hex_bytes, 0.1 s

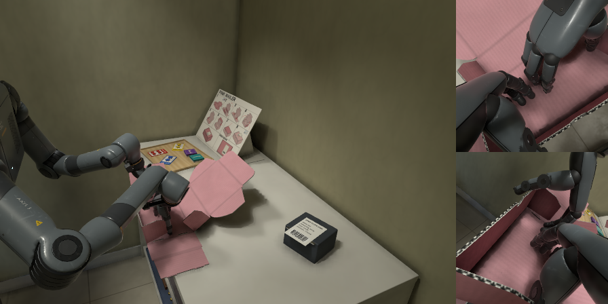R -195 664 859, 1 100 3, -44 -2 90, 94, tips 14 -6 123, 29 104 124, 6 105 125, -18 105 121. L -282 644 931, -29 94 -20, -86 -35 -38, 87, tips 16 8 122, 28 -95 125, 6 -95 124, -17 -95 121. Base. Camera 681, 1 42 91, 100 -3 0

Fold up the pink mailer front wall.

8008008008008008000628117FF7FF8008008008007F28028008008008007FD80D7E9804803533800800800800800800800800800800800800800800800
